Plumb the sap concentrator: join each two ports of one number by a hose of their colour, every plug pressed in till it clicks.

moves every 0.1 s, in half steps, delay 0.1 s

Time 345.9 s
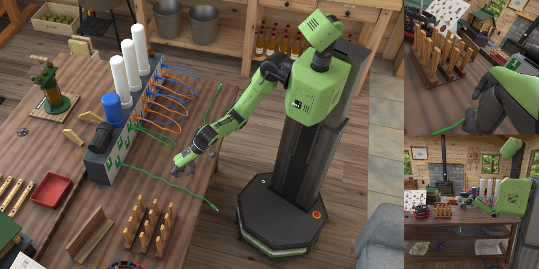C550 R480859492495599484406490468009t518530606i518564607m507544574r490540566e539847566

R522516481520454523500
R522518481520454523500
R524522482520454523500
R524526482522454525500
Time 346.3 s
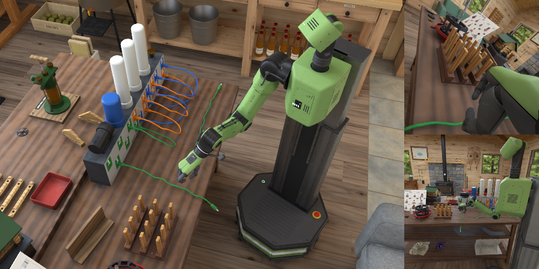C550 R484862489483598495424484437009t518530606i518564607m507544574r490540566e544849564

R524534482522456523500
R522542483522462519500
R516546488516476509500
R510540493511490499500
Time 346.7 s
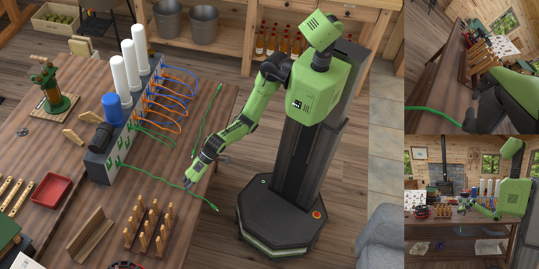C550 R488870486467594503452486413009t518530606i518564607m507544574r490540566e553852563

R506524495
hold
hold
R500500500
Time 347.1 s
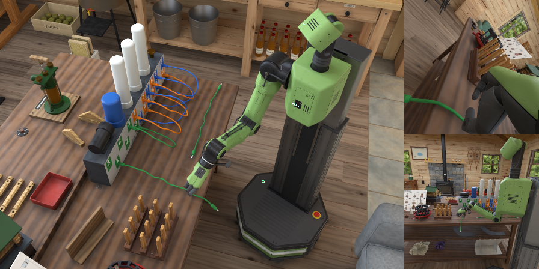C550 R489874485468595505454489412009t518530606i518564607m507544574r490540566e553852562

R500504500
R500526500506494500500
R502550501513490500500
R502554501515488500500
R500546500513492500500
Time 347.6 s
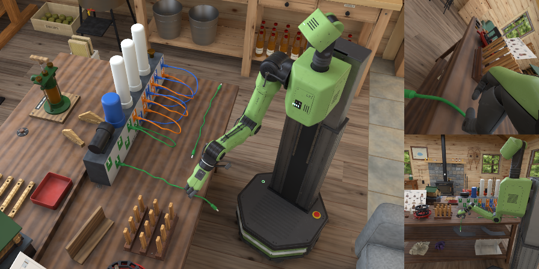C550 R489881485468594509457494410009t518530606i518564607m507544574r490540566e554852561

R500536500509496498500
R500528500505498497500
R500516500
R502506501501500498500
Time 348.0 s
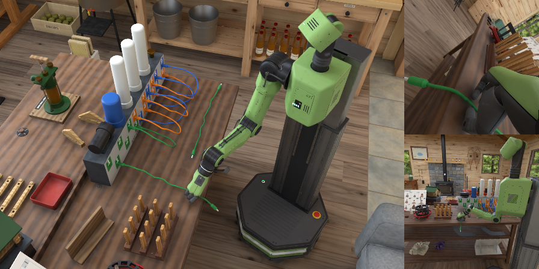C550 R489887486469594513460500408009t518530606i518564607m507544574r490540566e554852560

Ri500501501
hold
Rt500503500i500497501
Rt500505500i500496501
hold
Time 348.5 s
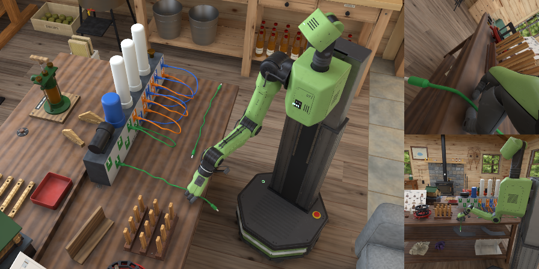C550 R489887485469594513460500408007t517531606i518563607m507544574r490540566e554852559

R499506502i500496501
Ri500496501
Rt500501500i500496501
Rt500502500i500496500
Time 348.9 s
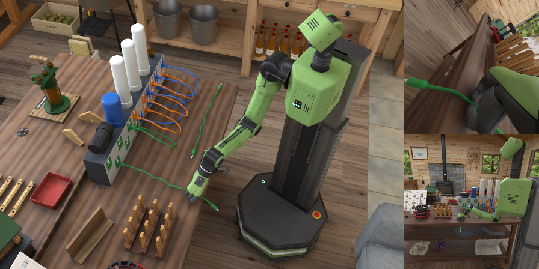C550 R489887485469594513460500408001t517535606i518559607m507544574r490540566e554852559

Rt500502500i500496500
Rt500503500i500496501
Rt500503500i500496501
Ri500496500
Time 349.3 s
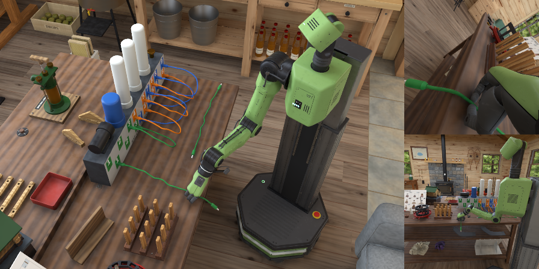C550 R489887485469594513460500408000t517536606i519556607m507544574r490540566e554852559

Rt500504500i501495500
Rt500505499
Rt500501499i500499499
Rt501506497i501494497m500500498r500500499
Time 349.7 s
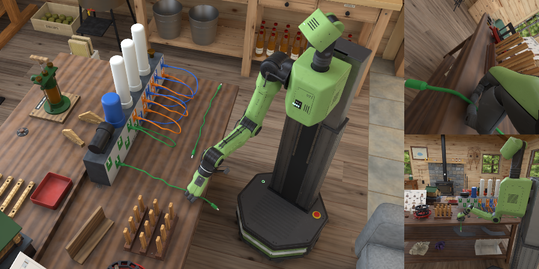C550 R489887485469594513460499408000t517537607i519554609m507544574r490540566e554852559

Rt501510494i502490494m500500497r500500497
R501504504500500500500t502513493i503488493
R500484506497500503500m500500497r500500497
R497462512494502507500m500500497r500500497
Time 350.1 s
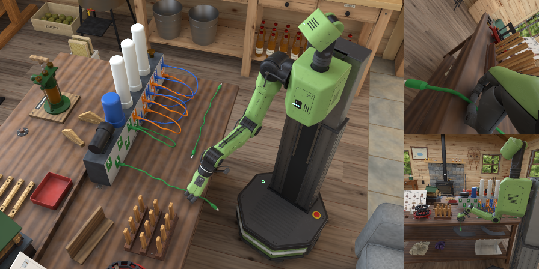C550 R489887485469594513460499408000t518538606i520554607m507544572r490540563e554852559

R484440525488514505500t501511494i502490495m500500497
R474434540484528499500t500507496i501493497m500500497r500500497
R464448552483540493500t500506497i501494498m500500497r500501497
R458470557485546487500m500500497
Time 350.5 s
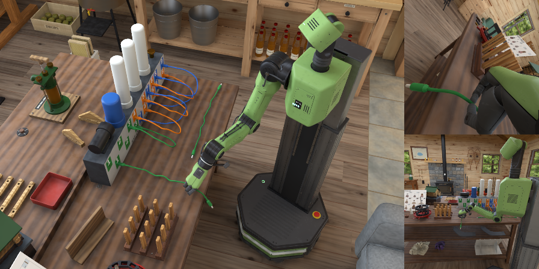C550 R486877490468594509452492413000t518538607i519554608m507544568r490540560e552852565

R456488558486548485500m500500497r500501497
R457500556486550485500i501494497m500500497
R459512555488550484500r500501498
R460524551490548483500m500501498
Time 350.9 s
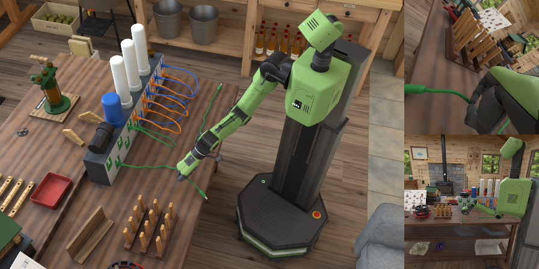C550 R478873501480598507425489435000t518537607i519553608m507544565r490542557e543848574

R465536540492542485500r500501499
R472544531496534486500
R484544518500520487500
R493538510502510492500
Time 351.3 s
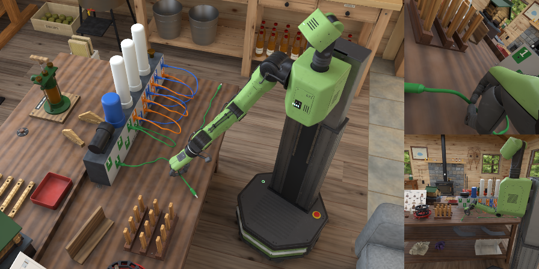C550 R472880509493600506408496460000t518537607i519553608m507545563r490543556e538846578

R499524504
R499508502501500498500
hold
hold
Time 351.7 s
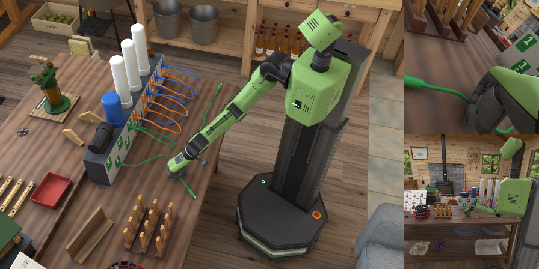C550 R471886511497600507406500465000t518537607i519553608m507545563r490543555e538846577

hold
hold
R500500500500500500500t500502498i500499498m500499502r500499502
Rt500494499i499509499m500499506r500499505
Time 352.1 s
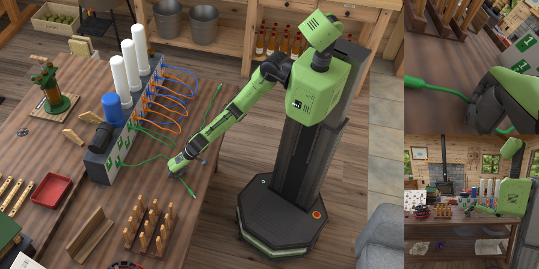C550 R471885511497600507407500464000t518537607i519554608m507545563r490543555e538846577

Rt499488501i498515500m500497509r500498510
Rt499487500i498515500m499499508
Rt500492500i499509500m499500506
Rt500497499i500503500
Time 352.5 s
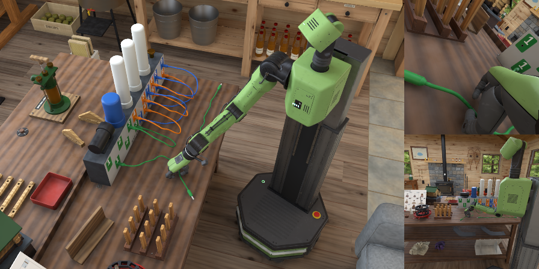C550 R471886511497600507407500465016t517525607i517569608m506543573r490541565e538846577

hold
R500498500
R500486500499498502500
R500470500498496506500
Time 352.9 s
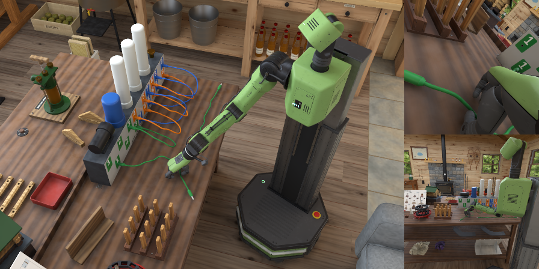C550 R471885511497600507407500464017t517524606i517570608m506543574r490541566e538846577

R502454501497494510500
R502448501497494512500t500501500
R500462500
hold
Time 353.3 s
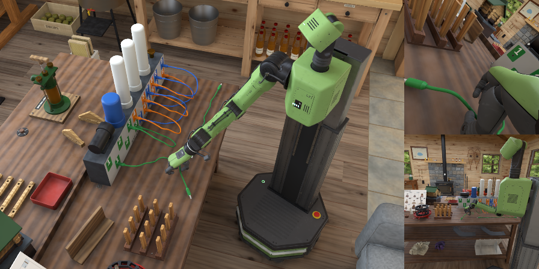C550 R471876511490599505408493461017t517524606i517570608m506543574r490541566e537845580

hold
Rt499500500
hold
R502496499500498500500t500504500i500496500
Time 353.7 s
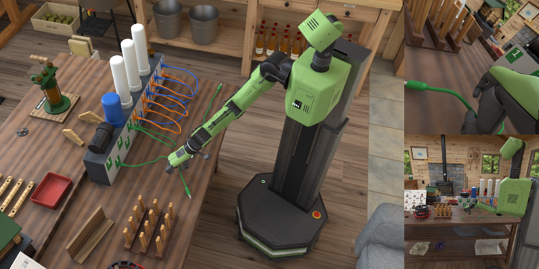C550 R471875511490599505408492461017t517525607i517570608m506543574r490541566e537845580

R508480494499494504500t500505500i500495500
R516464488498488508500t501502500i500499500
R532460476499480510500t500503499i500497499m500500499
R546468463500472508500t500500499i500498500m500501500
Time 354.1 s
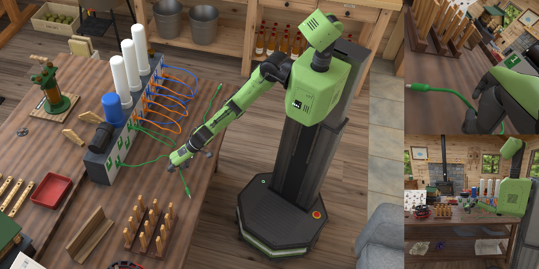C550 R474870508485599503412488454012t518528607i517567608m506543574r490541566e538845580

R554480459500470506500i501496499
R547488466501474504500t500505498i501493497m500500498r500500498
R529496479501484502500t500501500i500498499m500500501r500500501
R511498491t501505499i501496499m500500499r500500499
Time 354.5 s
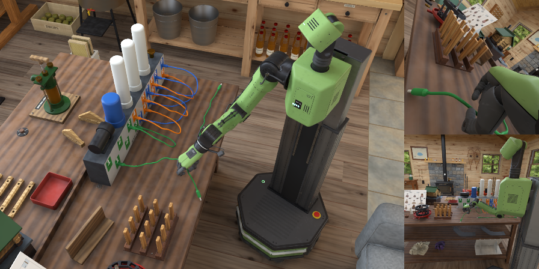C550 R483866502481598501422485439006t518531605i518561606m506543572r490541565e544848577

Rt500498501i499503502m500500502r500500501
Rt500498501
hold
hold
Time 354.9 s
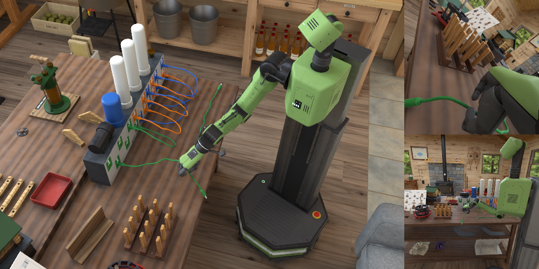C550 R483867501481598501422485439009t518530606i518563608m506543574r490541565e544848577

hold
R501502498
Rt500501500
hold
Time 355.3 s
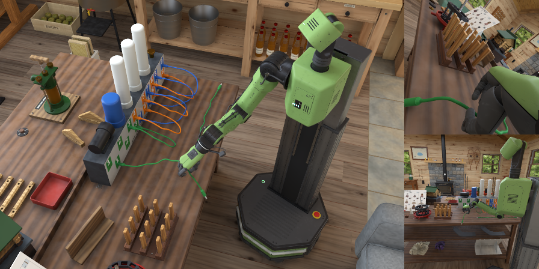C550 R483867501481598501422485439009t518529607i518564608m506543574r490541566e544849577

hold
B504500495
B516500481
R500500500 B531499461
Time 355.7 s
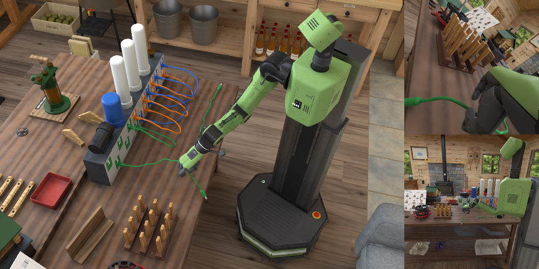C550 R482867502481598501422485440009t518530607i518564608m506543574r490541566e544849577

R496504499 B543498444
B548497438
B545497443
B534498457
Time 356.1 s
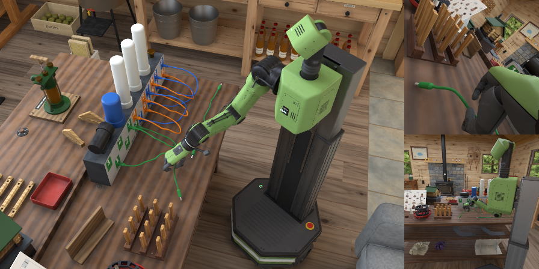C550 R462867510481598504413485453009t518530607i518564608m506543574r490541566e535848574

B517499478
R504496500
hold
hold
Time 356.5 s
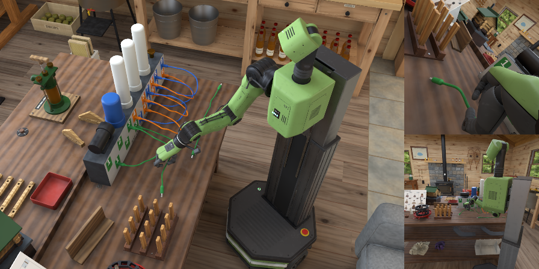C550 R458867513482598505411485457009t518530607i518564608m506543574r490541566e534849574

hold
hold
hold
R502498500
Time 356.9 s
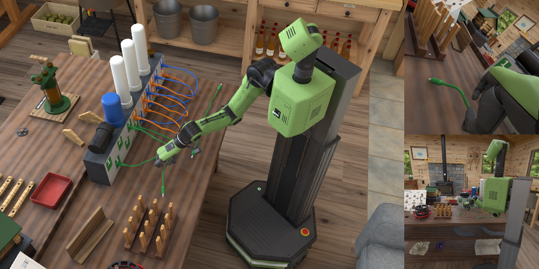C550 R458867513482598505411485457009t518530607i518564608m506543574r490541566e534849574

hold
hold
R522496474500486502500
R548494445500472504500
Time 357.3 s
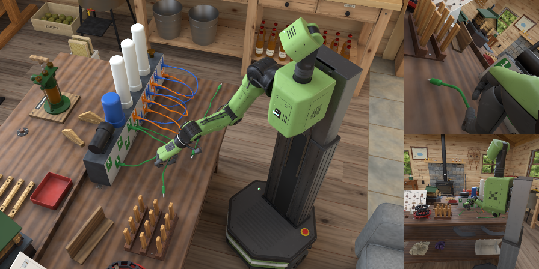C550 R458867512481598505411485456009t518530607i518564608m506543574r490541566e534849574

R568496423502462504500
R573504415502460504500
R562518424502466500500
R546534443502476496500
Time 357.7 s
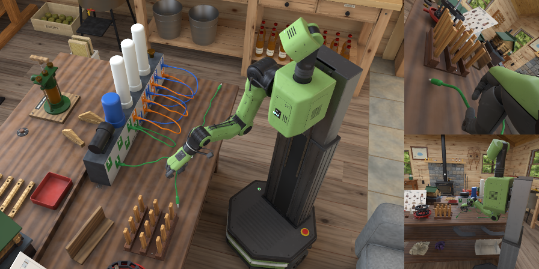C550 R471867497478597500426483435009t518530607i518564608m506543574r490541566e544853563

R527542466505488492500
R515540485505496490500
R504524494
R502510498
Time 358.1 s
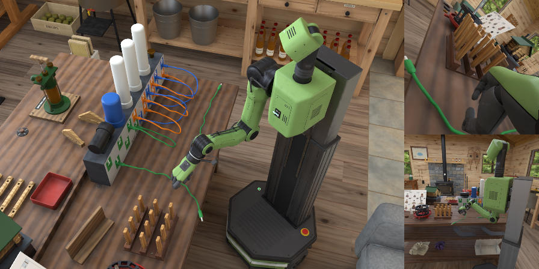C550 R476874491483598502431489429009t518530607i518564608m506543574r490541566e551854555

hold
hold
hold
hold
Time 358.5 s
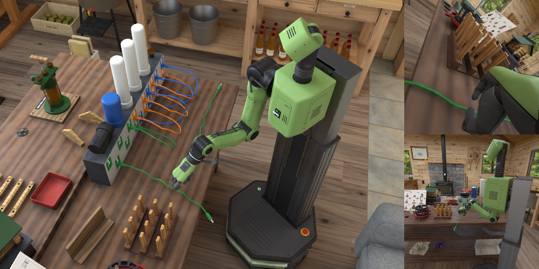C550 R476875491483598502431489429009t518530607i518564608m506543574r490541566e551854555

hold
hold
hold
hold
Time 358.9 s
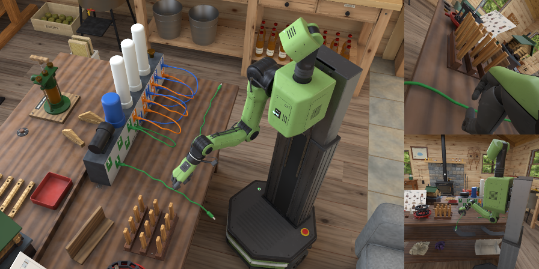C550 R476875491483598501431489429009t518530607i518564608m506543574r490541566e551854555

hold
R498484498498498504500
R496468498497498508500
R492458495497496510500
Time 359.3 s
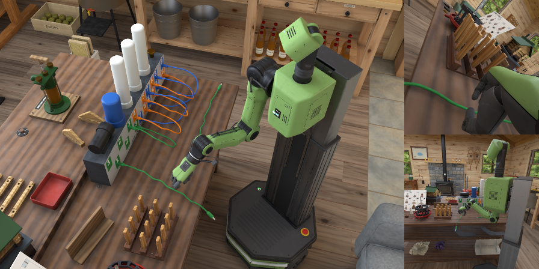C550 R476873491481598501431487428009t518530607i518564608m506543574r490541566e551854555

R488462493497496512500
R490476493
hold
hold
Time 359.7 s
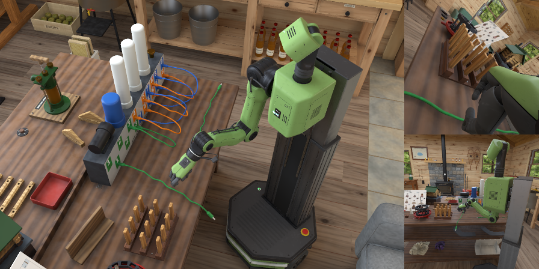C550 R474867490475597498434482427009t518530607i518564608m506543574r490541566e550854554

hold
B498500505
B492500519
B484499537
R504498498 B478499550
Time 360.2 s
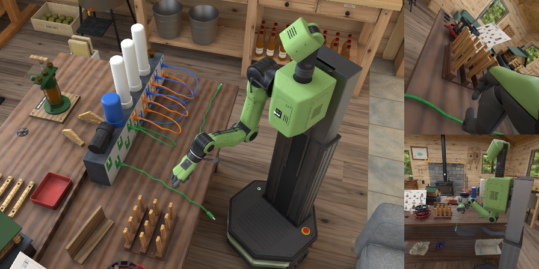C550 R477867486476597498437482425009t518530607i518564608m506543574r490541566e550854554

R504496499500498502500 B476499552
R502498500 B477499547
R498502502500500500500 B482500537
B491500520
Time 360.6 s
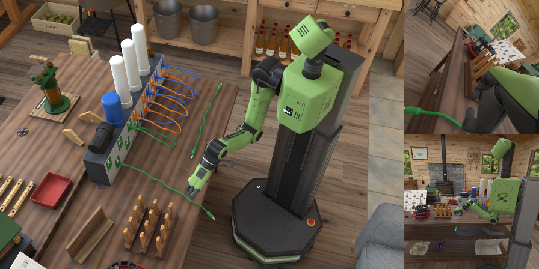C550 R495866474476597493450482415009t518530607i518564608m506543574r490541566e556854552

hold
hold
R499500498
hold
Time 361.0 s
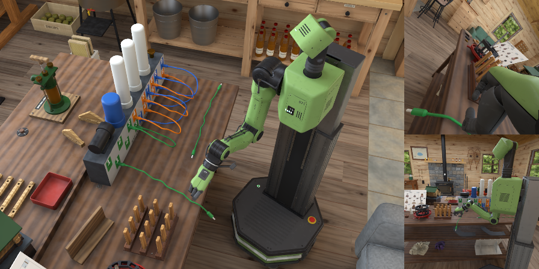C550 R495867474476597493451482415009t518530607i518564608m506543574r490541566e556854553

R501498502
hold
hold
hold
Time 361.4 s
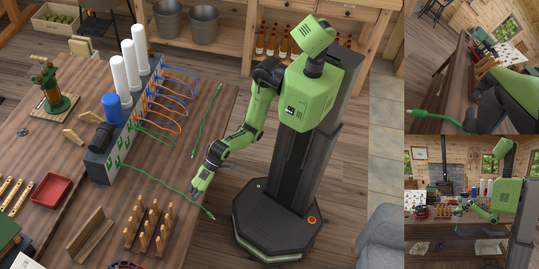C550 R495867474476597493451482415009t518530607i518564608m506543574r490541566e556854552

hold
R496514499504500499500
R493528496507500496500
R493536496507500496500
R499534498507500496500
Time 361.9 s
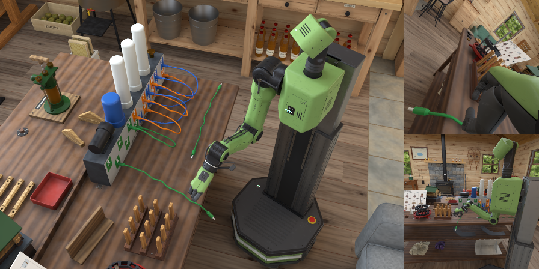C550 R495869473477597496451485414009t518530607i518564608m506543574r490541566e555854552

R502522501
R502508501502500499500
hold
R500500500
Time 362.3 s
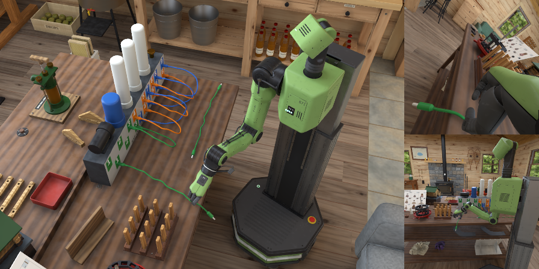C550 R494874473479598499451489414009t518530607i518564608m506543574r490541566e555854551

hold
hold
R500498500
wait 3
R500526500506500495500
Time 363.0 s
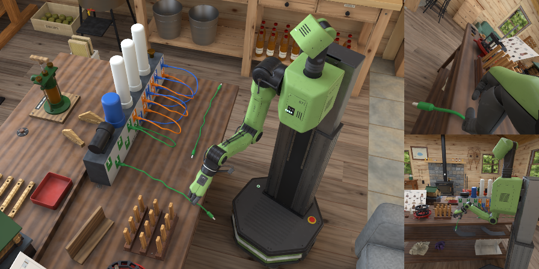C550 R494874473479598499451489414009t518530607i518564608m506543574r490541566e555854551

R500550500509502492500
R498558499509502490500
R498546499509500492500
R500536500508500494500
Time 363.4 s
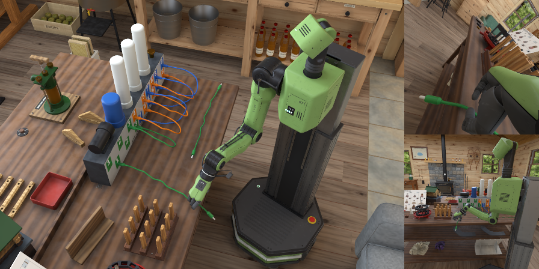C550 R494883473485599505450496414009t518530607i518564608m506543574r490541566e554853550

R502526499
R501516498502500499500
R500506500
hold
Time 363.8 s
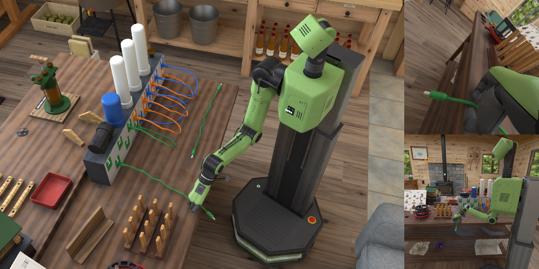C550 R494887473487599507450500413008t518530606i518563607m506543574r490541566e554853549

Ri500501501
Rt500504500i501497501
Rt500505500i501496501
hold
Ri500495500
Rt500502500i500495500
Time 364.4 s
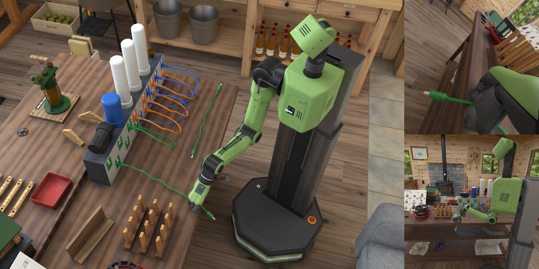C550 R494887473487599507450499414002t518534607i519560608m506543574r490541566e554853549

Ri500495500
Rt500502500i501496501
Rt500502500i501496501
Rt500503500i501495500
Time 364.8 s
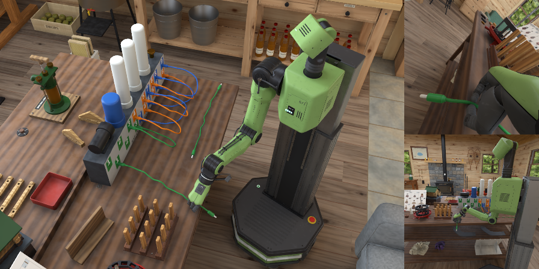C550 R494887473487599507450499414000t518536607i519555608m506543574r490541566e554853549

Rt499504499i500495499
Rt499505499i500495499
Rt500502498i500497498
Rt500507496i501493496m500500498r500500498
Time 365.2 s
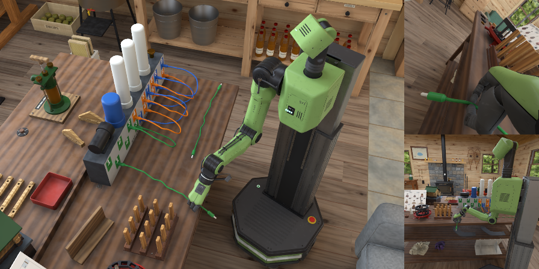C550 R494887473487599507450499414000t518537608i519554609m506543574r490541566e554853549

Rt501512493i502489493m500500497r500500497
R501502502t501513493i502488493m500500497
R498484506497502503500m500500497r500500497
R493464508492504506500m500500497r500500497
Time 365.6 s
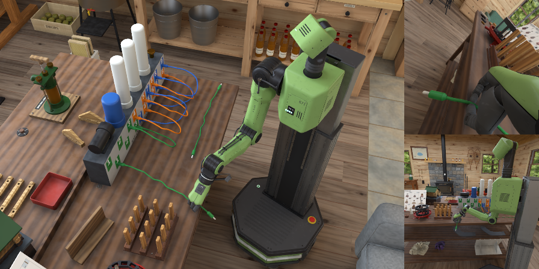C550 R494887473487599507450500413000t518537607i520554608m506543572r490541563e554853549

R478446518488516505500i501488493m500500497
R464446531485528500500t500509495i500491495m500500497r500500497
R451462540485538495500t500506497i500494497m500500497
R445482544486544490500m500500497r500501497
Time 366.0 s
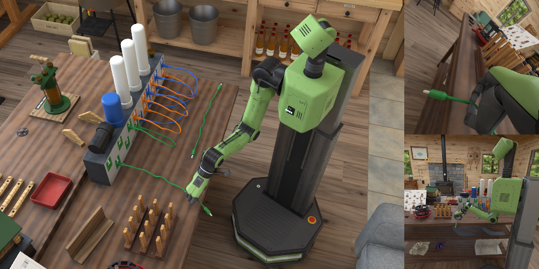C550 R490878477485599501441492420000t518537607i519553608m506543568r490541560e551853554

R440500547487548488500m500500497
R441512545487548486500m500500497r500501498
R448524541491542487500m500501498r500501499
R457530533495534488500
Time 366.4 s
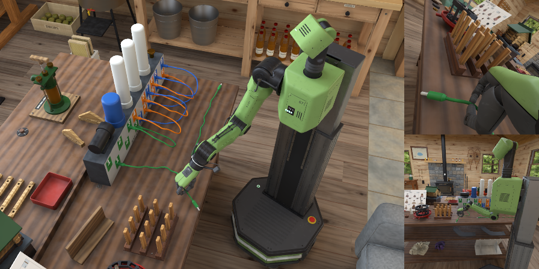C550 R478878486494600495416492447000t518536607i519553608m506543564r490542557e539850563

R470534523499524489500m500501499r500501499
R481534513500516492500
R489530507502508494500
R495522503504504495500
